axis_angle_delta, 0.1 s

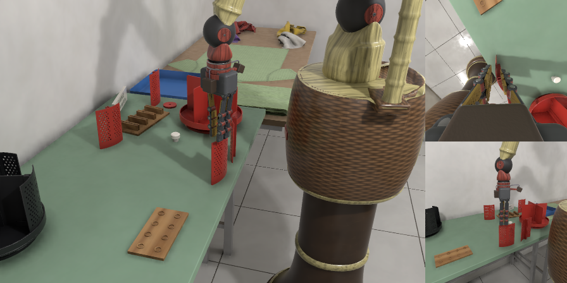R 410 143 169, 0 0 -100, 78 -63 0, 22. Base. Camera 376 1228 699, 4 -89 -46, -100 -5 1

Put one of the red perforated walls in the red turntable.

position: -0.1 0.0 -1.0; rotation: -0.97 -0.12 0.22 0.1
base: 0.0 0.0 0.0
